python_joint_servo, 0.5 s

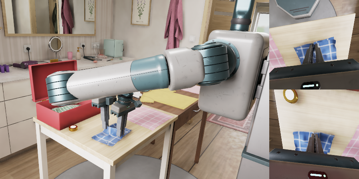R joints 72 -4 -89 75 -103 89 78, 550 150 31, -9 0 -100, 0 -100 0, 3. L joints 74 37 -99 127 63 -83 92, 457 144 24, 10 -1 -100, 1 100 -1, 11. Torso joints 720. Base. Camera -111 859 534, 55 -78 -30, -80 -59 7
right.servo_j([1.262, -0.065, -1.545, 1.302, -1.794, 1.546, 1.366])
right.gripper.move(0.003)
left.servo_j([1.288, 0.651, -1.730, 2.215, 1.092, -1.448, 1.611])
left.gripper.move(0.011)
torso.move(0.720)
base.move(0.000, 0.000, 0.000)

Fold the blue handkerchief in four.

right.gripper.move(0.000)
left.servo_j([1.291, 0.645, -1.732, 2.213, 1.102, -1.453, 1.613])
left.gripper.move(0.008)
